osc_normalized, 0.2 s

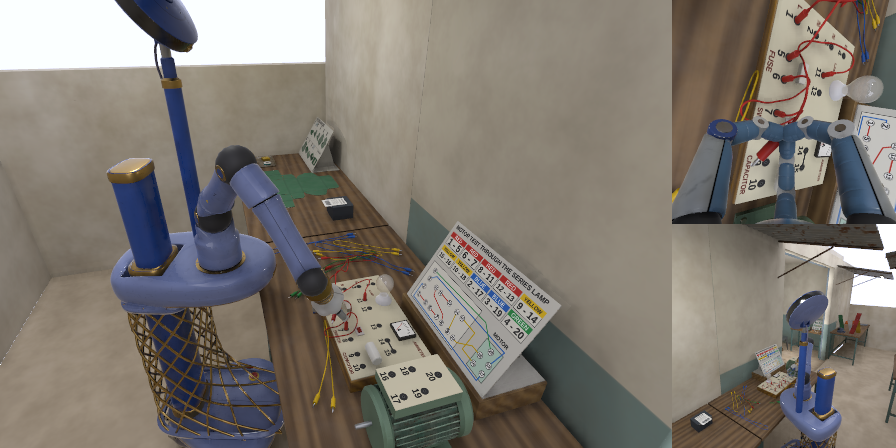R 448 -173 147, 22 53 -82, 96 6 29, 0, tips 0 -8 131, 5 2 130, -5 7 130. Base. Camera 472 -1036 909, -3 88 -48, 100 3 1

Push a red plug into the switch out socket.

[-0.188, -0.090, -0.190, -0.301, 0.113, 0.003, 0.85, 0.000, 0.000, 0.000, 0.000, 0.000, 0.000, 0.000, 0.000, 0.000, 0.000, 0.000, 0.000]
